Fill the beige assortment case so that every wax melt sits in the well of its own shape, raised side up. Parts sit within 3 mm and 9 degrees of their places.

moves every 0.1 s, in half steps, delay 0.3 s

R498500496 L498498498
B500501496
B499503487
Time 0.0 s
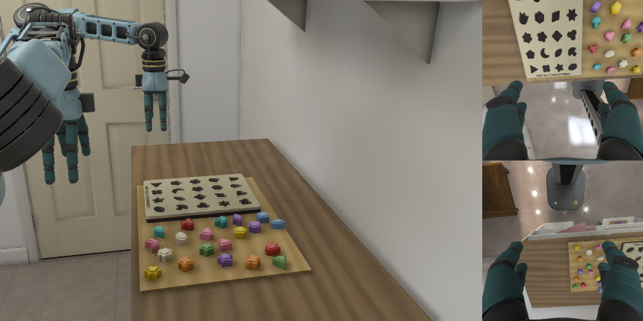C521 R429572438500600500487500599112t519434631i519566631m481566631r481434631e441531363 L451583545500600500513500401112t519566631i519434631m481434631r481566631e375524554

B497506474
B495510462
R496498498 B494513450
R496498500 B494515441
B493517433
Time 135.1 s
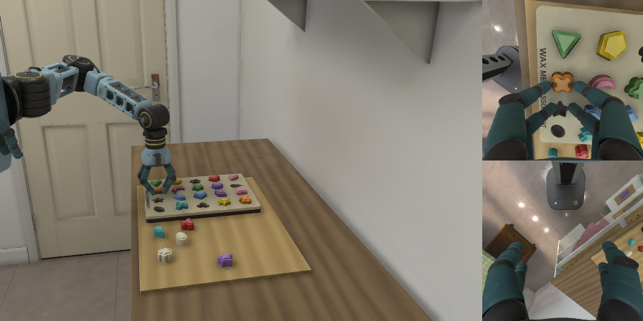C521 R388572439500600500550500586112t519434631i519566631m481566631r481434631e352530372 L447639557500600500596500527031t519524631i519476631m481483629r481517629e384561593

L517496387492500497500t499500500
L517498375490500497500t500501500i500499500
L517498371490500497500t501500500m500499500
L517498371490500497500
L517500369490500497500r500501500
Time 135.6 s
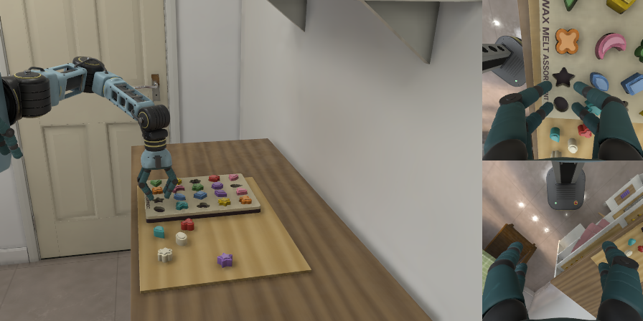C521 R388572439500600500550500586112t519434631i519566631m481566631r481434631e352530372 L450637540501600496596500527030t518523631i519477631m481478631r481522631e392561591

L517504375490500497500
L515508387492500497500
L512510412492500497500
L505510441
L502506468
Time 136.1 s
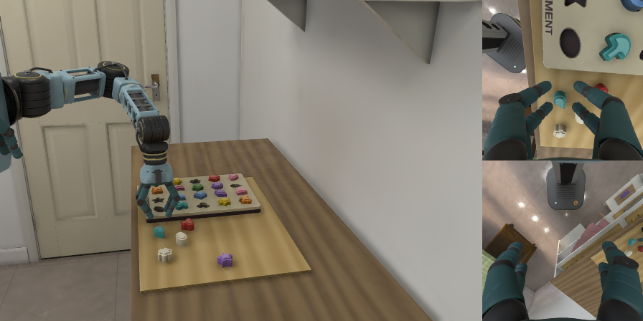C521 R388572439500600500550500586112t519434631i519566631m481566631r481434631e352530372 L454637513502599490596500527031t519523631i519476631m481477631r481523631e413563583

hold
hold
hold
hold
L496512500
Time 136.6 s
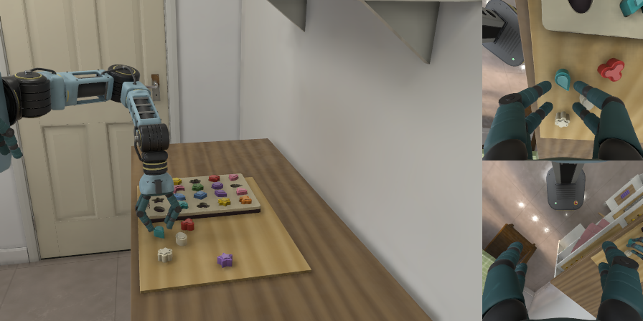C521 R388572439500600500550500586112t519434631i519566631m481566631r481434631e352530373 L456639503503599487596500527031t519523631i519476631m481477631r481524631e422565576

L496524500
L496530498
L498526498t500494500i500506500m500506500r500495500
Lt500497500i500502500m500502500r500498500
L498504500500498498500t500495498i500507498m500507498r500493498
Lt500495500i500505500m500505500r500496500
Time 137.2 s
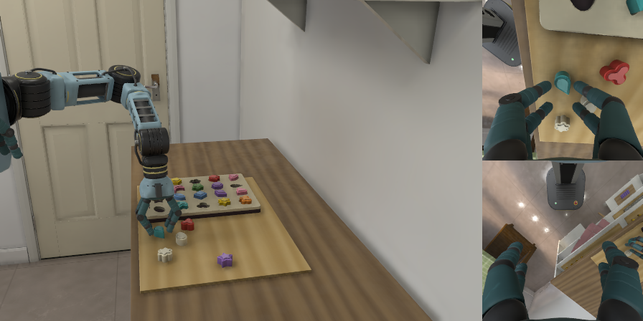C521 R388572439500600500550500586112t519434631i519566631m481566631r481434631e352530372 L456642503503599487596500527031t519523631i519476631m481477631r481524631e422565576

Lt500498500i500500501
L498498500500500500500t500502501i500499501r500498501
Lm500504501r500497501
Li500500499r500496500
Lt500498500i500503499m500501500r500499500
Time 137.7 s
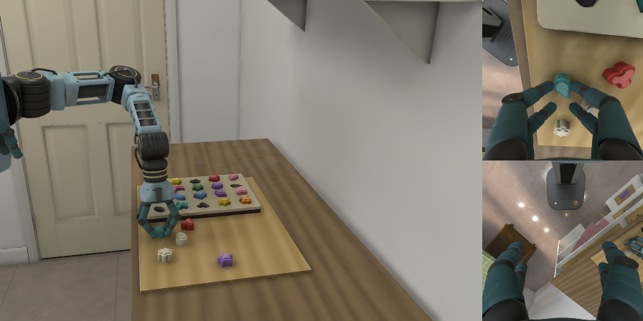C521 R388572439500600500550500586112t519434631i519566631m481566631r481434631e352530372 L456644503504599487596500528023t519519631i519480631m481484631r481518630e422566576

Lt500494499i500508498m500505498r500495498
Lt500495500i500505500m500501500r500498500
Lt500498499i500503499m500503499r500498499
Lt500495498i500508497m500507498r500494498
Lt500494497i500511496m500509496r500492497
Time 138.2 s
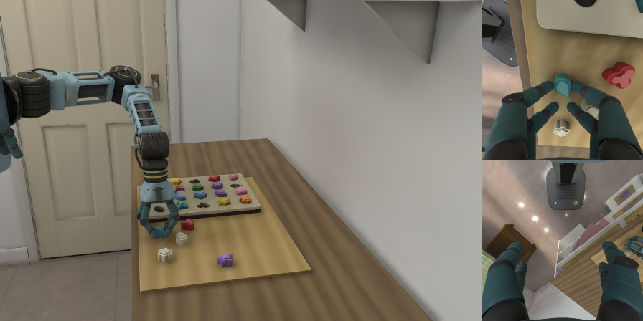C521 R388572439500600500550500586112t519434631i519566631m481566631r481434631e352530372 L456644503504599487596500528023t519519631i519480631m481487631r481515631e422566576

Lm500508497
Lt500493498
hold
hold
L496484498t500492498i500513496m500506498r500494498
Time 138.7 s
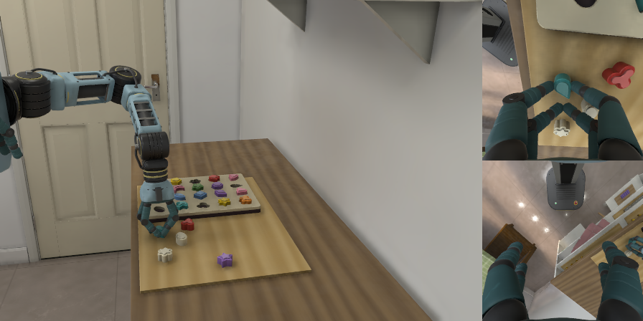C521 R388572439500600500550500586112t519434631i519566631m481566631r481434631e352530372 L456644503504599487596500528022t519518631i519481631m481494628r481508629e422566576

L498470500i500514495m500506497
L500452504500498500500
L508444513500494500500m500506497r500494497
L524454533500486500500
L543470557500476500500
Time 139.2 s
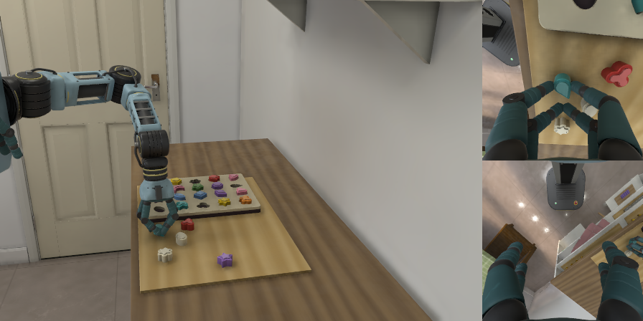C521 R388572439500600500550500586112t519434631i519566631m481566631r481434631e352530372 L456642503504599487596500528021t519518631i519481631m481495629r481507629e422565576

L560484579500468500500
L572492594500460500500
L579496603502458500500
L581498607502456500500
L579498607502456498500
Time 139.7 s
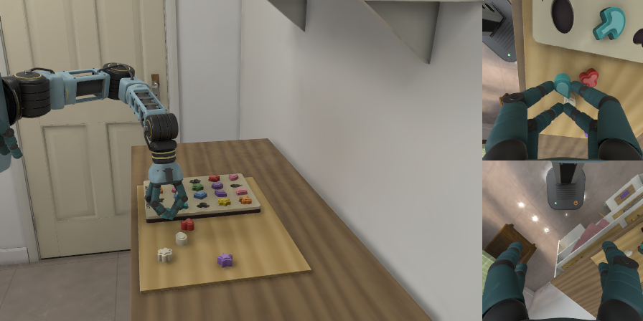C521 R388572439500600500550500586112t519434631i519566631m481566631r481434631e352530372 L463634511505599487592500539021t519518631i519481631m481495628r481507628e417564580

L579500609502456498500
L579500609502456498500
L579498609502456498500
L579498609502454498500
L578498610502454498500
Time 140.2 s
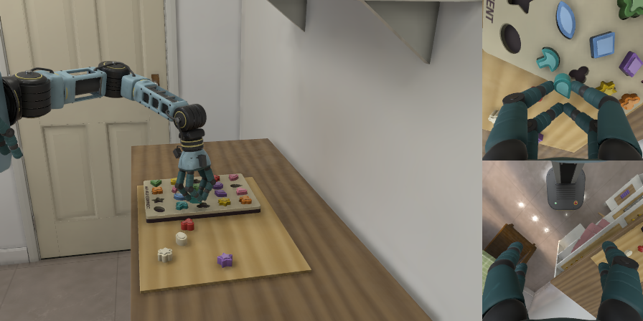C521 R388572439500600500550500586112t519434631i519566631m481566631r481434631e352530372 L480634534509599489575501566021t519518631i519481631m481495628r481507628e414563582

L577500608502456500500
Re502500504 L575500606502458498500e548504462
L565504593502462498500
L555504576502468498500
L534510550504478498500
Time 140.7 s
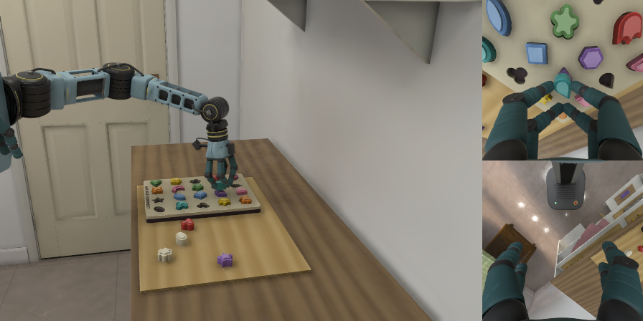C521 R388572439500600500550500586112t519434631i519566631m481566631r481434631e352530372 L498634558511599493549501587021t519518631i519481631m481495628r481507628e418564579

L517512526
L505512509
L500508502
L498506498
L498502498
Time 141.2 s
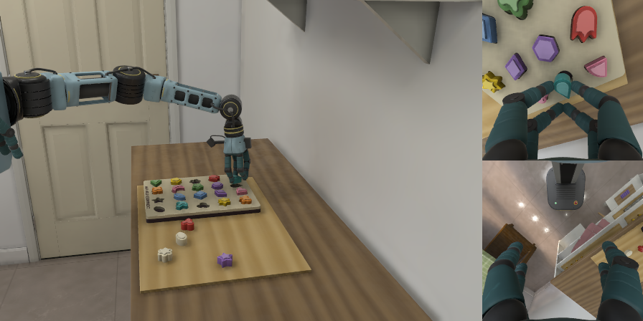C521 R388572439500600500550500586112t519434631i519566631m481566631r481434631e351530372 L509636573513599495530501595021t519518631i519481631m481495628r481507628e427565572

hold
hold
hold
hold
L496496498
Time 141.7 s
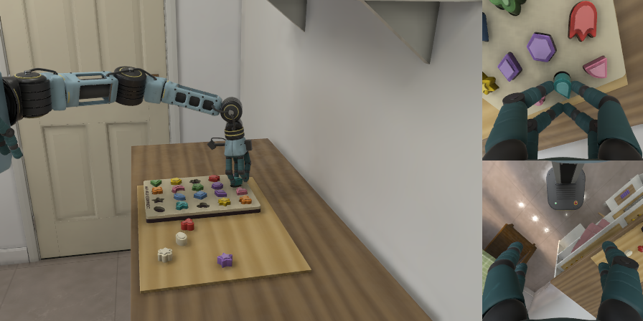C521 R388572439500600500550500586112t519434631i519566631m481566631r481434631e351530372 L509638573513599496530500595021t519518631i519481631m481495628r481507628e427565571

hold
hold
L496496498
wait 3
L498498498
L498502498500498500500
L498506498
L496508500
L496510500
L496510500
L496508498
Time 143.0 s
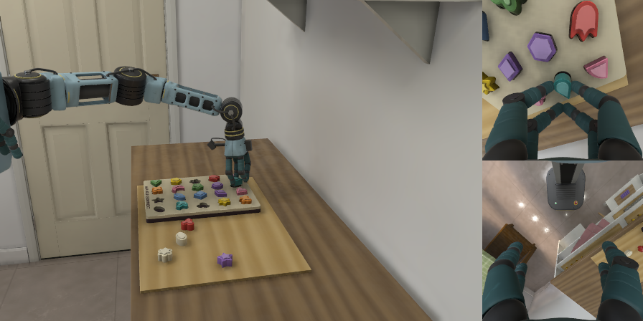C521 R388572439500600500550500586112t519434631i519566631m481566631r481434631e351530372 L509638573513599496529500596021t519518631i519481631m481495628r481507628e427565571

hold
hold
hold
Lt500494498i500510497m500505498r500495498
L498500500t500498499i500503499m500502499r500498499
